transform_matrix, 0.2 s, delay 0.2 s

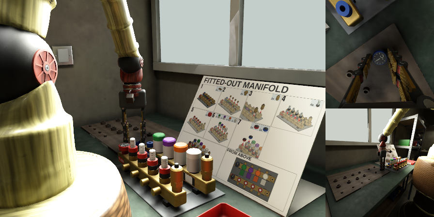R 329 454 893, 0 -1 -100, -95 31 0, 41. Base. Camera 104 -442 1215, 34 91 -22, 93 -36 -3
matrix: -0.314 -0.949 0.000 0.329 -0.949 0.314 -0.005 0.454 0.005 -0.002 -1.000 0.893; gripper: 0.041
base: 0.000 0.000 0.000

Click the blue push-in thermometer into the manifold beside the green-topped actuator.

gripper: 0.026
